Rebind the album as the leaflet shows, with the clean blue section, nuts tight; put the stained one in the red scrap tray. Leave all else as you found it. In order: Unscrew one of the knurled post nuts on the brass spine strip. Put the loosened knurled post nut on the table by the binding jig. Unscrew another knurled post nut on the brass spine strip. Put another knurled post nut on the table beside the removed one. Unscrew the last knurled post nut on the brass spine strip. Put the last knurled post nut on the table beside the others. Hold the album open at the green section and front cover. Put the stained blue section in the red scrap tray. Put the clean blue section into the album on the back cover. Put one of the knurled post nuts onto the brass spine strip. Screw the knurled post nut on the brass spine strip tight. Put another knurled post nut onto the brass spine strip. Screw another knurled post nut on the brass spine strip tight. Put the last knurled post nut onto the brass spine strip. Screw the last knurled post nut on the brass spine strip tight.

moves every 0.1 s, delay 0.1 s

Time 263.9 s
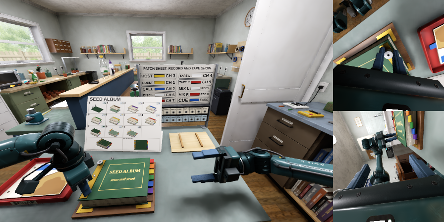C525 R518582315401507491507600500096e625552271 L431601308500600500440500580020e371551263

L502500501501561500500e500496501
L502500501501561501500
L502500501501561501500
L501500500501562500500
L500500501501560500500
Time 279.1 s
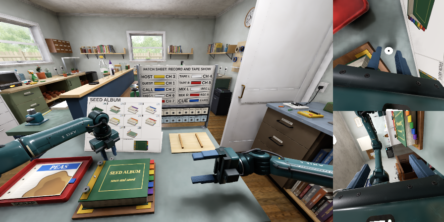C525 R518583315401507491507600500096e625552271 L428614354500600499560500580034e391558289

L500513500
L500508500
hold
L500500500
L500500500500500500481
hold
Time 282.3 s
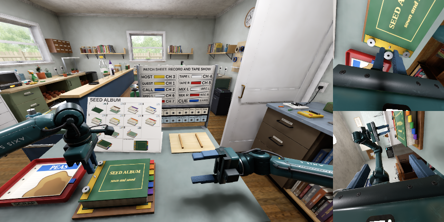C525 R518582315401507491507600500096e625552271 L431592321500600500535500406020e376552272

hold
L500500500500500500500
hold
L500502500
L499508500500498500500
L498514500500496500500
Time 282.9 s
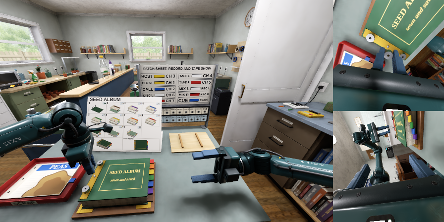C525 R518582315401507491507600500096e625552271 L431592321500600500539500408020e376552272

L498515500
L499512499
L500510499
L500509500
hold
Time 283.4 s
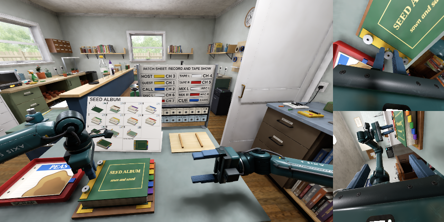C525 R518582315401507491507600500096e625552271 L430599320500600500542500409020e375555271

hold
hold
L499503502
L499503503
hold
hold
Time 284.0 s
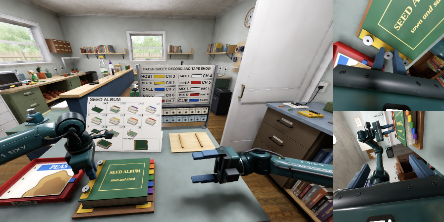C525 R518582315401507491507600500096e625552271 L430600321500600500542500409020e375555271

hold
hold
L499503501
hold
L499502500
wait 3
L499503500
L500503501
L500502500
hold
L500503499
L499502499
hold
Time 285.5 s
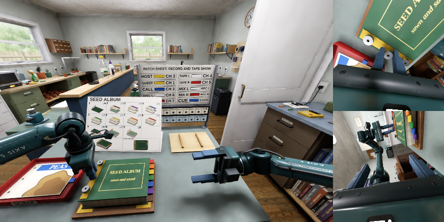C525 R518582315401507491507600500096e625552271 L430600321500600501543501410020e375555271

L498503499
L498503500
L499502501
L499502501
L499503502
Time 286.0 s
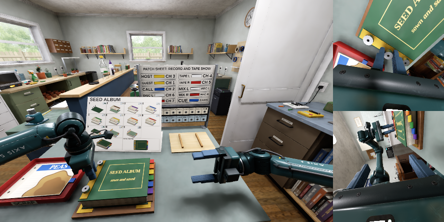C525 R518582315401507491507600500096e625552271 L430600321500600500543500409020e375555271

L500502502
L502502502
hold
L502503501
L502502499
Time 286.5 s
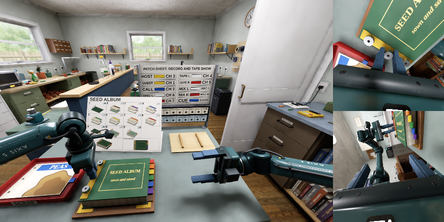C525 R518582315401507491507600500096e625552271 L430600321500600500543500410020e376555271

L503502498
hold
L500501499
L500501500500500500500
L499501500
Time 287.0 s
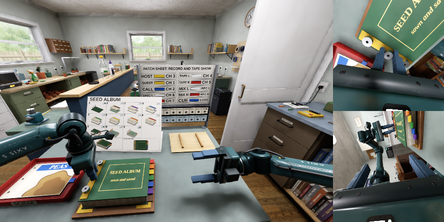C525 R518582315401507491507600500096e625552271 L431600321500600500543500410020e376555271

L500502500
L500502500501500501500
L500503500
L499504500
hold
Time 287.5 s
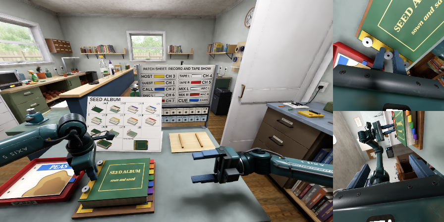C525 R518582315401507491507600500096e625552271 L430601321499600501543501410020e376555271

L499503500
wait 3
L499502500
hold
L499502501
L500503501
L500503500
L500502499
hold
hold
L499503499
hold
L498503499
L498502499
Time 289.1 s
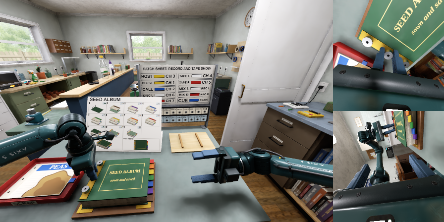C525 R518582315401507491507600500096e625552271 L430601321499600501542501409020e375555271

L497502500
L497503501
L498503501
hold
L498503502
L498502503
L499502503
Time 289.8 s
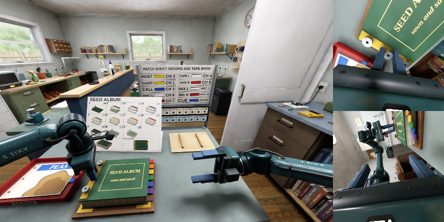C525 R518582315401507491507600500096e625552271 L430601321499600501542501409020e376556271

L500502502
L501503503
L501502503
L502502502
L503502501
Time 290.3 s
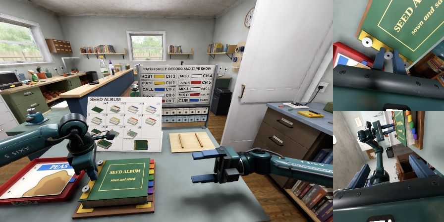C525 R518582315401507491507600500096e625552271 L431601321499600500543501410020e376556272

hold
L503502500501500499500
L502502499
L501502497
L500502496
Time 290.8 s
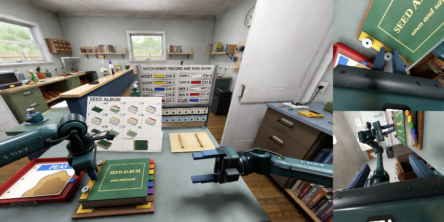C526 R518582314401507491507600500096e625552271 L431601321499600502543502410019e376556271

L498502496
L498503495
L498503496
L498503498
L499503499
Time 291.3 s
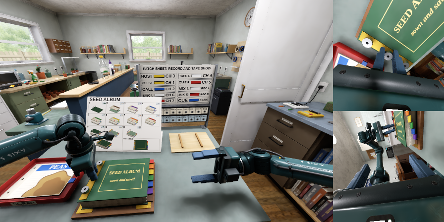C525 R518582315401507491507600500096e625552271 L431601321500600502543502410019e375556270

L499503500499500501500
L500503501
hold
L500503502
hold
L500502501
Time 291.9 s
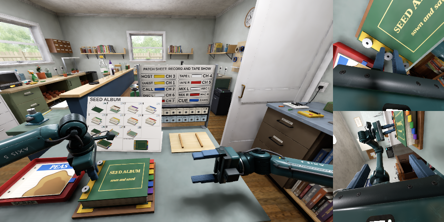C525 R518582315401507491507600500096e625552271 L431601321499600501543502410019e376556272

hold
L499502503
hold
L498502503
L498502504
L497502505
L500500501500500500500
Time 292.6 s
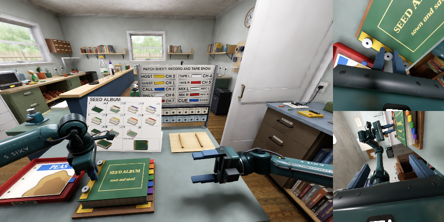C525 R518582315401507491507600500096e625552271 L431601321499600501543501410019e376556272

hold
hold
hold
hold
L500501500500500500510
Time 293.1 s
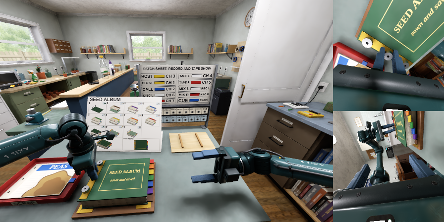C525 R518582315401507491507600500096e625552271 L431601321499600501543501410019e376556271

L500501500500500500507
hold
hold
hold
L500498500
L500497501
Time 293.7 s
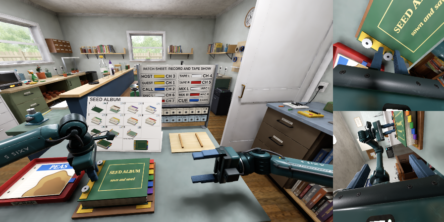C525 R518582315401507491507600500096e625552271 L431601321499600501543501410026e376556271

hold
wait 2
L501500500500501500489
L501500500500505500500
L500500500500525500500
L499500501501548501500
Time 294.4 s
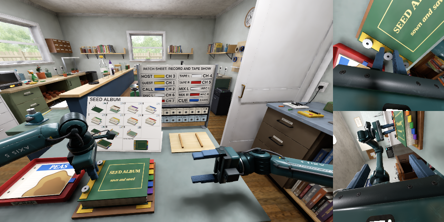C525 R518582315401507491507600500096e625552271 L431600321499600501537501407019e376556272

L499500501501559501500
L499500502501561501495
L499500503501561501500
L499500504502561501500
L500500505503560501500e500497500
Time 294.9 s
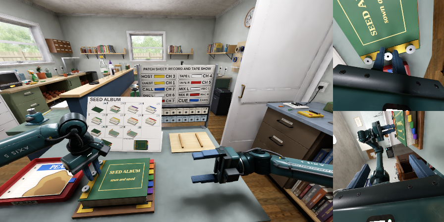C525 R518582315401507491507600500096e625552272 L431600321500600499435499424019e376556272

L500500505503561501500e500496500
L501500506502562501500e500497501
L502500505502561500500e500497501
L503500504502562500500
L504500504502561500500
